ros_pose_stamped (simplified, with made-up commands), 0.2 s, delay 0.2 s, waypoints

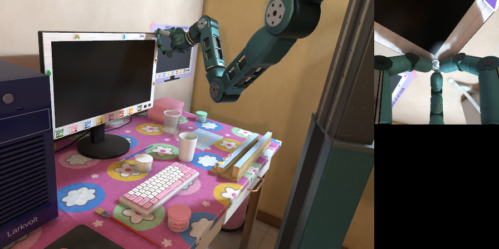R 540 -409 446, 94 -35 1, 1 6 100, 13, tips 0 -16 137, 12 7 137, -13 8 137. Base. Camera 188 798 548, 14 -92 -36, -98 -19 11
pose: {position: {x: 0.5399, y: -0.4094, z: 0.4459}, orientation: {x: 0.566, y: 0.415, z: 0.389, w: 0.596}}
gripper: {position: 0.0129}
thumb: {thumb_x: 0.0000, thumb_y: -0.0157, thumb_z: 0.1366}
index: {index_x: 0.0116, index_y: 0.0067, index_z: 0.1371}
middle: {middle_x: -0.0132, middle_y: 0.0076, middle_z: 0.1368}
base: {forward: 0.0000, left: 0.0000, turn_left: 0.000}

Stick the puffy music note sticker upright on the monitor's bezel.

pose: {position: {x: 0.5399, y: -0.4093, z: 0.4459}, orientation: {x: 0.569, y: 0.411, z: 0.390, w: 0.596}}
gripper: {position: 0.0000}
thumb: {thumb_x: 0.0000, thumb_y: -0.0092, thumb_z: 0.1321}
index: {index_x: 0.0051, index_y: 0.0027, index_z: 0.1329}
middle: {middle_x: -0.0041, middle_y: 0.0046, middle_z: 0.1309}
base: {forward: 0.0008, left: 0.0000, turn_left: -0.001}
